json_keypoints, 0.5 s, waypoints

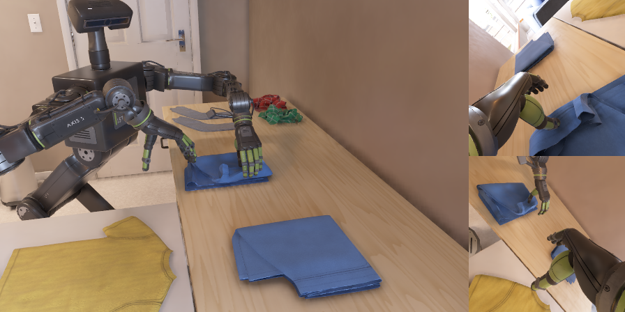R 402 -291 984, 1 0 -100, 65 76 0, 96, tips 15 -12 123, 21 106 124, 4 106 125, -13 107 122, -28 104 102. L 517 -3 846, 4 -6 -100, -51 86 -7, 76, tips 15 -1 124, 21 -92 125, 4 -92 125, -13 -92 122, -28 -94 108. Base. Camera 877 -1128 1423, -30 86 -41, 95 32 -2
{"right": {"points": [401.4, -290.2, 1104.2, 364.6, -335.0, 984.2, 439.5, -246.3, 984.2], "thumb": [15.1, -11.9, 122.7], "index": [20.9, 105.6, 124.2], "middle": [3.8, 106.3, 125.4], "ring": [-12.7, 107.0, 121.5], "little": [-28.3, 104.2, 102.3]}, "left": {"points": [512.6, 4.3, 965.7, 492.5, 37.7, 842.5, 541.5, -44.1, 849.4], "thumb": [15.1, -1.3, 124.0], "index": [21.0, -91.8, 125.3], "middle": [4.1, -92.2, 125.4], "ring": [-12.8, -92.2, 121.8], "little": [-28.2, -93.6, 107.7]}, "base": [0.0, 0.0, 0.000]}

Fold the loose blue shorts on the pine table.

{"right": {"points": [401.3, -290.0, 1104.3, 364.5, -334.9, 984.3, 439.4, -246.2, 984.3], "thumb": [15.1, -12.0, 122.7], "index": [20.8, 105.6, 124.3], "middle": [3.8, 106.0, 124.7], "ring": [-12.7, 107.4, 122.0], "little": [-27.7, 104.5, 101.9]}, "left": {"points": [494.1, 51.5, 987.4, 479.3, 74.3, 856.9, 536.5, -22.7, 885.1], "thumb": [15.1, 11.6, 123.0], "index": [21.1, -105.7, 124.5], "middle": [4.1, -106.2, 125.4], "ring": [-12.9, -107.3, 122.0], "little": [-28.2, -104.6, 102.7]}, "base": [-0.1, 0.0, 0.000]}
